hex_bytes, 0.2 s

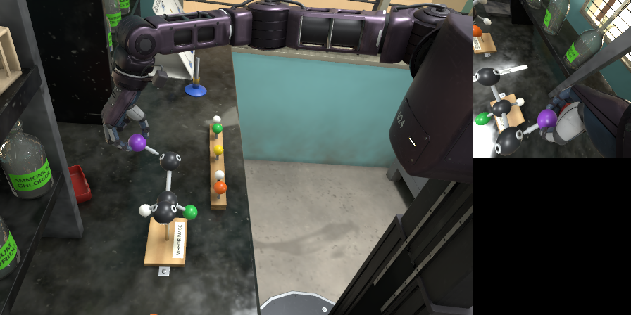R -141 474 553, 37 93 8, -79 36 -49, 28, tips 11 19 104, 20 59 105, 6 59 105, -9 36 47, -18 35 42. Base. Camera 727, 9 66 74, 99 -13 0

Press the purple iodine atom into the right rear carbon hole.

8167E3834800800800D7880E8027FF800800800800800800800800800800800800800800800
